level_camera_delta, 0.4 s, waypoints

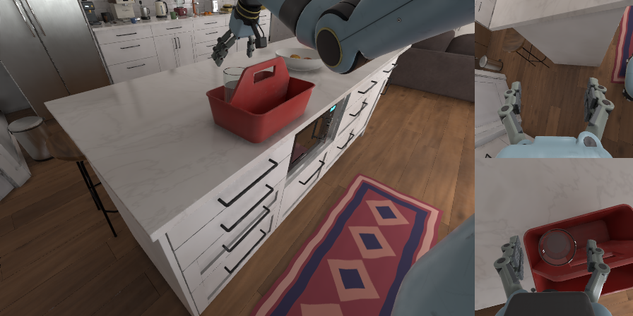R -15 186 733, -27 87 41, 83 0 55, 104. L -563 216 89, 5 73 68, 76 42 -50, 104. Camera 407, 0 64 77, 100 0 0

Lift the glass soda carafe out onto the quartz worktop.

R503564507501503500500 L500500500
